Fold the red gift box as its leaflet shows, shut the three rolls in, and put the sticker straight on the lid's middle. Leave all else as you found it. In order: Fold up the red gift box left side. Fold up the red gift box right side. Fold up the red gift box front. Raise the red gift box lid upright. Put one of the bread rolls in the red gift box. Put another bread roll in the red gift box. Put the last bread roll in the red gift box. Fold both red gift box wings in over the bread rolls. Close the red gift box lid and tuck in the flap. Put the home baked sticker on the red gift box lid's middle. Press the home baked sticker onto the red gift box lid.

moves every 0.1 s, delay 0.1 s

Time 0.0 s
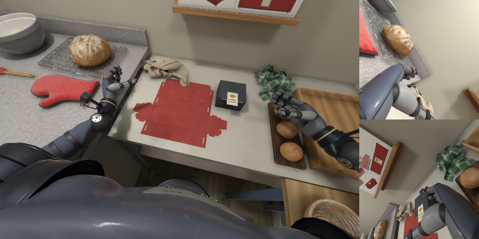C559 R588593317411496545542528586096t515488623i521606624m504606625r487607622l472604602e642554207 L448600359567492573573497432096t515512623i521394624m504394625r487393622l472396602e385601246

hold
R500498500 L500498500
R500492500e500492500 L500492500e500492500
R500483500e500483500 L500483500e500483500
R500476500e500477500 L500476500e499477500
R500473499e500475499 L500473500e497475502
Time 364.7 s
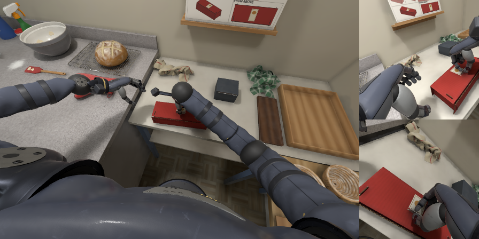C559 R506640341497598483515517597000t515534623i517552623m507543572r490541563l478540557e566611279 L456624351548588495449523417063t515492624i521415625m504414625r487414622l472411609e374560276

Rm500500497r500500497l501501498
Ri500499500m500500497l500500498
R500501499i500500501e503498502
R500500498501500500500t500497501i499505501m500500502r500500502l501500501e506497503
R500500497502500500500t499492502i498513502m500501504l500499504e506498501
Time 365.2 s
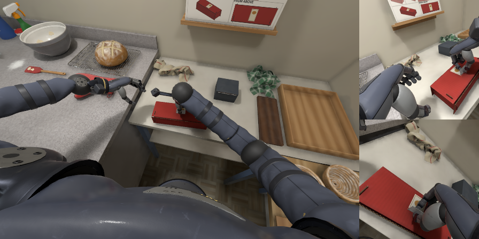C559 R506641341497599483515517597000t515537622i517551624m507543568r490540560l479540554e566611279 L456624351548588495449523417063t515492624i521415625m504414625r487414622l472411609e374560276

R499501496503500500500t499491502i498514502r500500502l500499503
R500501496t500489502i499515502m500500502r500500502
R500501497502500499500t500491501i499516502m499500502r500500502l500500502
R499501497502500499500t500489501i499519502r500500502
R499501496t499489500i498521502m500500502r500500502
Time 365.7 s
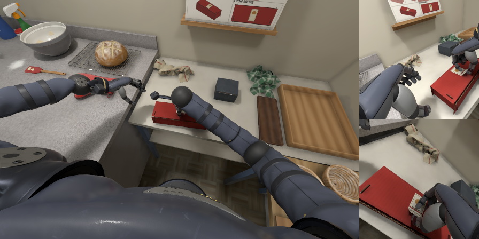C559 R506641340498599488515512598009t515528624i517560623m506544573r490540564l478539558e568611278 L456625351548588495449523417063t515492624i521415625m504414625r487414622l472411609e374560276

R500501496501500500500t500491500i498522501r500500502l501500501
R501501497501500500500t500498500i498518501
R500500497501500499500t500501500
R500497496502500499500
R499494493i499503500
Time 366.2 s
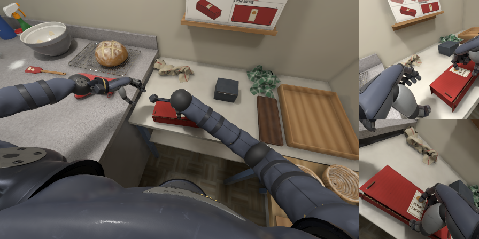C559 R505640338499600491515509598029t515519624i514583625m506544574r490540566l479539559e569612277 L456625351548588495449523417063t515492624i521415625m504414625r487414622l472411609e374560276

R499493490501500500500i500494500
R498496488501500500500i501490500
R498501488i501490500
R499506492499500500500
R500509496
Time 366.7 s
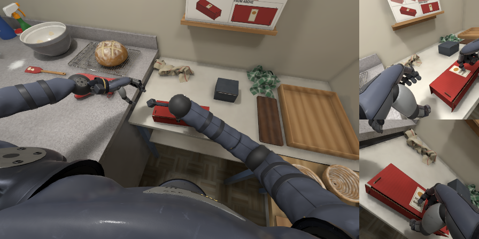C559 R504639332499600493515507599025t515520624i515575625m506544574r490540566l479539559e569613275 L456624351548588495449523417063t515492624i521415625m504414625r487414622l472411609e374560276

R500508498499500500500
hold
hold
R503493498503499500500
R508483496508498499500t500495500i500505500
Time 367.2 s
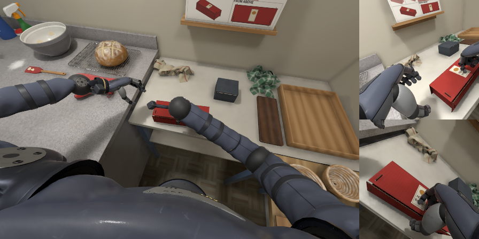C559 R504640332499600493515507599024t515520624i515574625m506544574r490540566l479539559e570614274 L456624351548588495449523417063t515492624i521415625m504414625r487414622l472411609e374560276

R516478495511495500500t500487500i500514500
R523482494511493501500t500484500i500516500e536497493
R531487493512491501500
R536489493512489501500
R538491492512488501500
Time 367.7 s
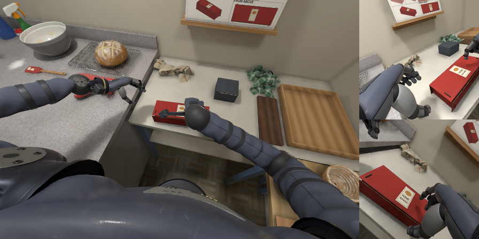C559 R516631329498599513503487599048t515504625i515590625m506544574r490540566l479539559e585613271 L456624351548588495449523417063t515492624i521415625m504414625r487414622l472411609e374560276

R538491492512488502500
R538491492511488502500
R538491492512489501500e553477463
R538492492512489501500
R538492493512488502500
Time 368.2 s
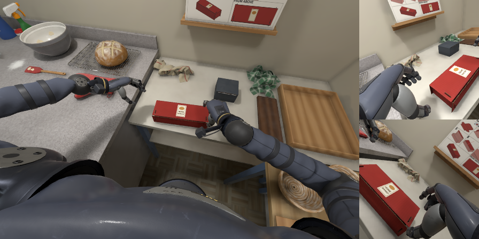C559 R536626326491594534482465592049t515503624i515591625m506544574r490540566l479539559e613606253 L456624351548588495449523417063t515492624i521415625m504414625r487414622l472411609e374560276

R538491493512488502500
R535492493511489502500
R522495495507493501500
hold
hold
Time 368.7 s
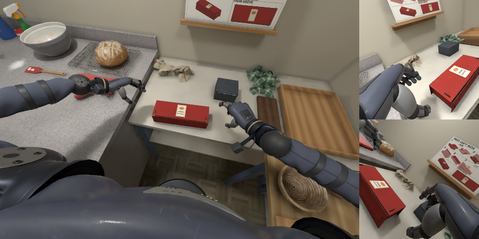C559 R551622324482586547468450580049t515503624i515591625m506544574r490540566l479539559e632591233 L456624351548588495449523417063t515492624i521415625m504414625r487414622l472411609e373560277

hold
R500500500
hold
hold
hold
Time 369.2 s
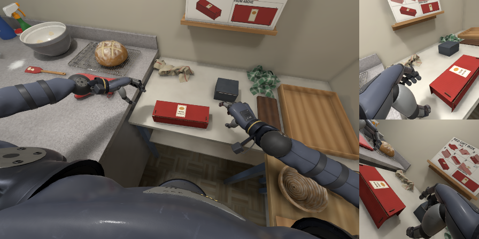C559 R551622324482586547468450580049t515503624i515591625m506544574r490540566l479539559e632591232 L456624351548588495449523417063t515492624i521415625m504414625r487414622l472411609e374560276

hold
hold
hold
hold
hold
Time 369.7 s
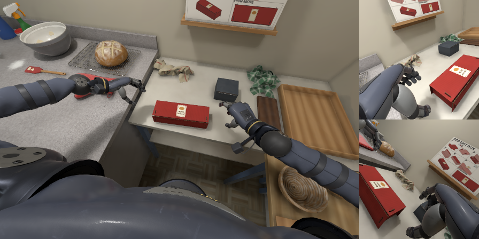C559 R551622324482587547468450581049t515503624i515591625m506544574r490540566l479539559e632591232 L456624351548588495449523417063t515492624i521415625m504414625r487414622l472411609e374560276

hold
hold
hold
hold
hold
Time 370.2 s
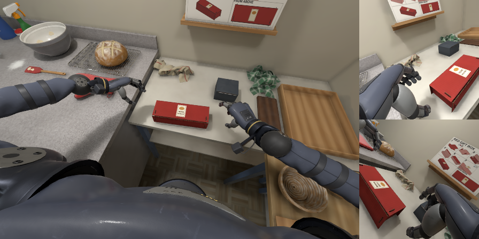C559 R551622324482586547468450581049t515503624i515591625m506544574r490540566l479539559e632591232 L456624351548588495449523417063t515492624i521415625m504414625r487414622l472411609e374560276

done
